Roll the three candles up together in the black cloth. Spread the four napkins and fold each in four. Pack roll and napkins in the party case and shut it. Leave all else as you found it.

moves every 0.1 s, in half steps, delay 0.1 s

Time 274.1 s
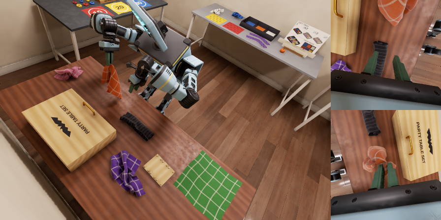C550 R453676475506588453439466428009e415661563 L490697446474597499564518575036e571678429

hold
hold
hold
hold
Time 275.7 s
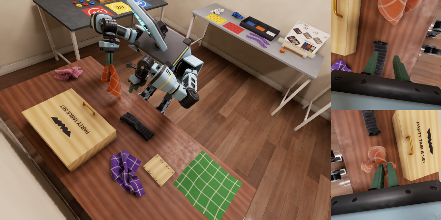C550 R453676475506588453439466428009e415661563 L490697446474597499564517575036e571678429

hold
hold
hold
hold
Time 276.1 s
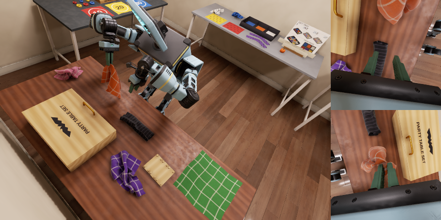C550 R453676475506588453439466428009e415661563 L490697446474597499564518575036e571678429

hold
hold
hold
hold
R495504504
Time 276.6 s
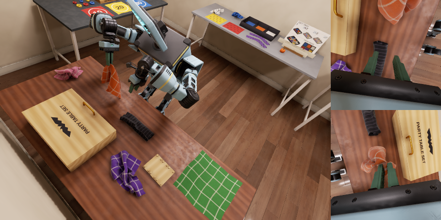C550 R453676475506588453439466428009e415661563 L490697446474597499564518575036e571678429

R492508509501500498500
R482514516504500498500
R474520524
R468526529504500498500
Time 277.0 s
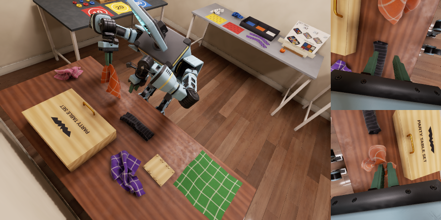C550 R450678477506589454439467428009e414662564 L490697446474597499564518575036e571678429

R464530531505500496500
R464532531505500496500
R466534532503500495500
R468536534503500495500
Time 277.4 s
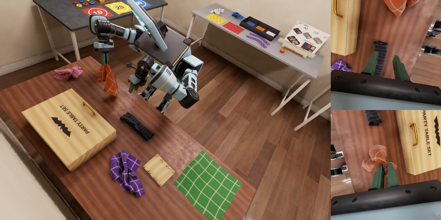C550 R443684483508590457438470427009e410668571 L490697446474597499564518575036e571678429

R468538534504500493500
R469538532504498493500e488520543
R467538531504498493500e489522541
R469536532503500495500
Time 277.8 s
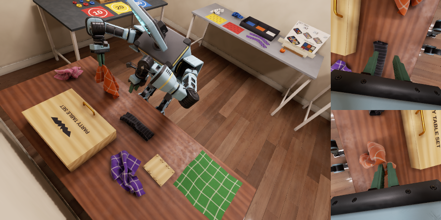C550 R436692490512590459438475426009e406674580 L490697446474597499564517575036e571678429

R469538532503500495500
R470540530503500495500
R471542529504500493500
R471544529503500495500
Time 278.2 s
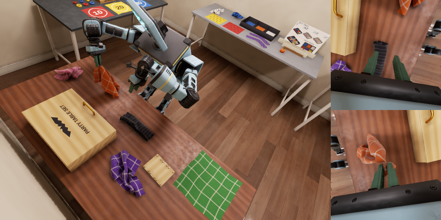C550 R428702498516591462437480425009e404681590 L490697446474597499564517575036e571678429

R471544529503500495500
R474544528503500495500
R475544526503500495500
R473544525503500495500
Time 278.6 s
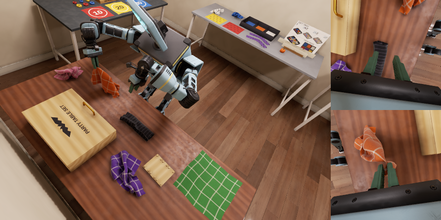C550 R423710503520591464436484425009e404686596 L490697446474597499564517575036e571678429

R472546527503500495500e502516533
R474546528503500495500e503512531
R474544528503500495500
R474544528503500495500 L500500500
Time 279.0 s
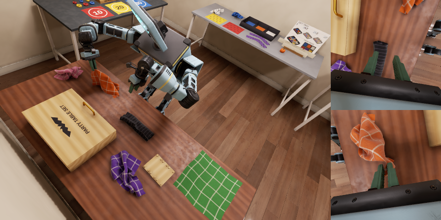C550 R417720509523591466436488424010e404689603 L490697446474597499564517575036e571678429

R475546526504500493500
R476546528504500493500
R476546528505500496500
R477546530505500496500
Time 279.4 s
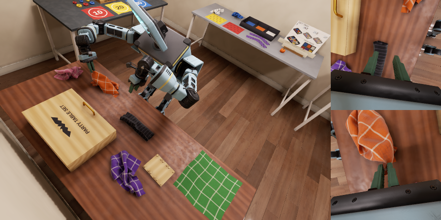C550 R411731515528591469435494424010e405694609 L490697446474597499564518575036e571678429

R478546529506500495500
R479540524503500495500
R484534520503500495500
R487524515
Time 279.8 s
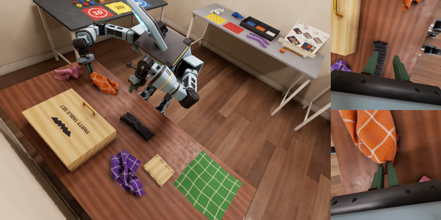C550 R406740520531591472435498424010e406696612 L490697446474597499564518575036e571678429

R490516510
hold
hold
hold
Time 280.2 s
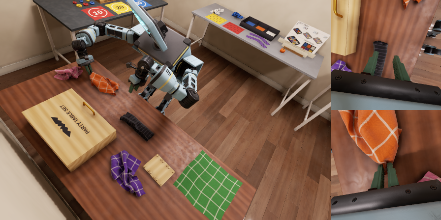C550 R404743523532591472435500424010e406697613 L490697446474597499564518575036e571678429

R500500500
hold
R500500500501500498500
R500500500501500498534
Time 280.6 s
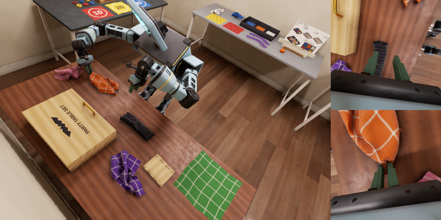C550 R404743523532591473435500424010e406697613 L490697446474597499564518575036e571678429

hold
hold
hold
hold
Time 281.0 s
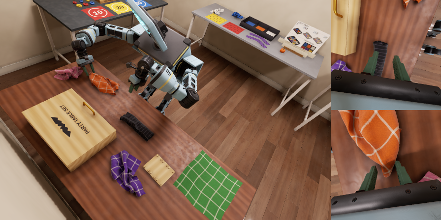C550 R404743523533591473435500424044e406697613 L490697446474597499564517575036e571678429

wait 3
R499494502501500503500 L497502505501498498524
R496486502502500504500 L490504510
R493474503505500506500 L482508519499500497500
R492466504507500507500e497480491 L475512526499500494500
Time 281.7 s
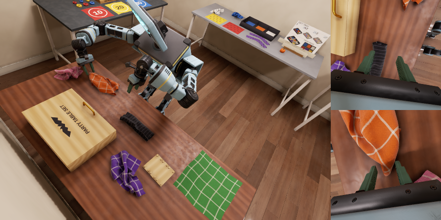C550 R404741523531592474435500424044e406697613 L489697448475597499564517575059e570678429

R494460505508500510500 L466516535500498493500e455486513
R497458505509500511500 L463518540498498492500
R503460499509500511500 L461520544500500493500
R508468496509500511500 L461524544500500493500
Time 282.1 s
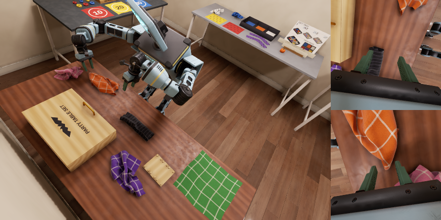C550 R403732524522595481435500424044e405692610 L481701457481598499564513576060e558676432

R514474493508500510500 L460526541500498493500
R519478493509500508500 L462526542500498493500
R521480490509498508500 L464526543500500493500
R521480490508500510500 L464526543500500493500
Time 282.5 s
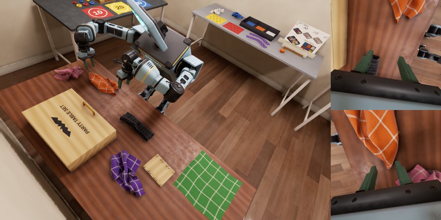C550 R407726523515598487435500424044e405689605 L472707466487599499564509576060e546677437

R521480490508500510500 L462526542503500492500
R520480492509500508500 L461526544502500494500
R521482490507500507500 L461528544500500493500e453500531
R520482492506500509500 L464526543500500493500
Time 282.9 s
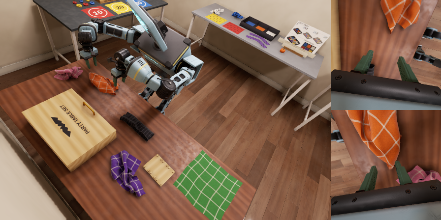C550 R411723521509599492435500424044e404687601 L465712474492600500565505576060e538678442

R520480492508500510500 L464524543500500493500
R520480492509500508500 L465526541502500494500
R518484491507500507500 L466522535501500496500
R514486493505500506500 L473518530501500496500
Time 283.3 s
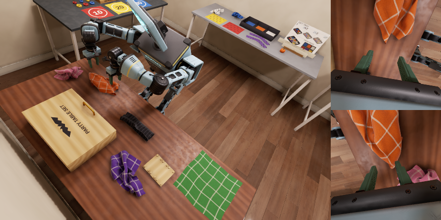C550 R416718519502600498435500424044e404684594 L456718484498600500565501576060e525679452

R511488495504500505500 L480514523
R507494497 L488510514501500498500
R504498498502498501500 L496504507
hold
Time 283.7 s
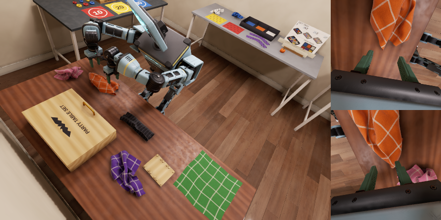C550 R417717518499600500435499424044e404682592 L453720487500600501565500576060e522680455

R500500500500500500500
hold
hold
hold
L501506498498502499488
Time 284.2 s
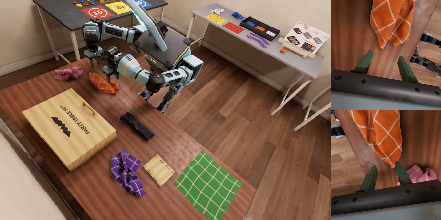C550 R417717518499600500436499424044e404682592 L453720488500600501565500576060e522680455

L502514497498504499500
L503526495500510500500
L504536491500514500500
L506546487500518500500e509518487
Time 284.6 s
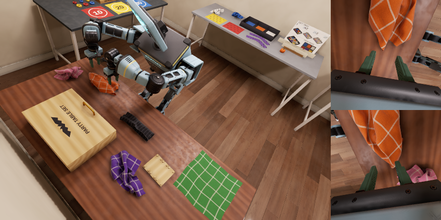C550 R417717518499600500436499424044e404682592 L454724487500600500569500573048e522682454

L508554488500520500500
L508554488500520500500
L507554490500516500500
L504548493500512500500
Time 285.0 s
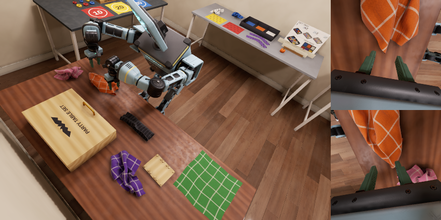C550 R417717518499600500436499424044e404682592 L456737484500600500579500561048e525689451

L502546497
L500540500499502502500
L502534501
L502528501500500500500
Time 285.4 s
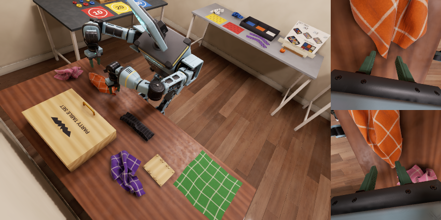C550 R417717518499600500436499424044e404682592 L456745484500600500581500559048e525693450

L500524500
L499516502
L500510500
L500506500
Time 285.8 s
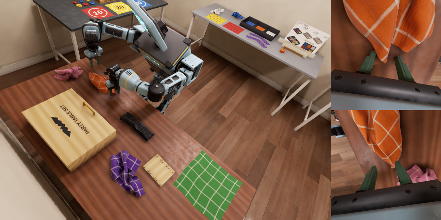C550 R417717518499600500436499424044e404682592 L456750484500600500581500559048e525697450

L500504500
hold
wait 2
L499500502500500500497
hold
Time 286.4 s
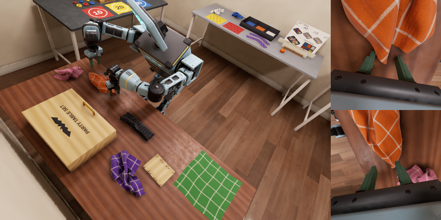C550 R417717518499600500436499424044e404682592 L456750484500600500581500559048e525697450

L499500502500502500497
L498500503500502500497
hold
L497500501500500500497
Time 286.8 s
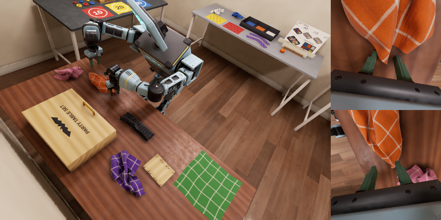C550 R417717518499600500436499424044e404682592 L456750484500600500581500558042e525697450

hold
L499500502500500500497
hold
L500500500500500500497
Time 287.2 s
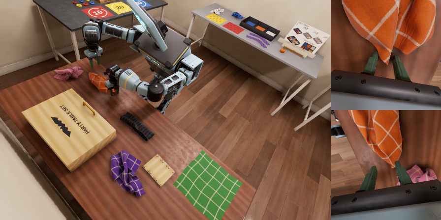C550 R417717518499600500436499424044e404682592 L455750485500600500581500558036e525697451

hold
L500500500500500500497
L500500500500500500467
hold
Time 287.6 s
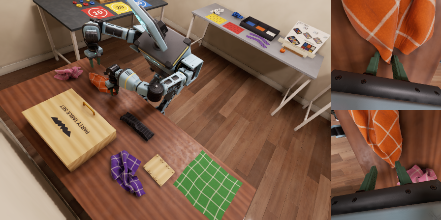C550 R417717518499600500436499424044e404682592 L455750485500600500581500558030e525697451

hold
hold
hold
hold
L501494498
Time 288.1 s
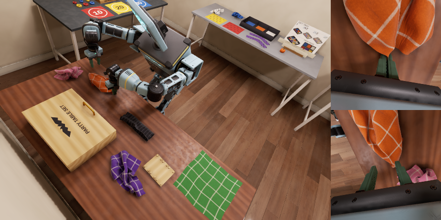C550 R417717518499600500436499424044e404682592 L455750485500600500581500558001e525697451

L502488497
L503478495
L504470493e507478493
L505462489
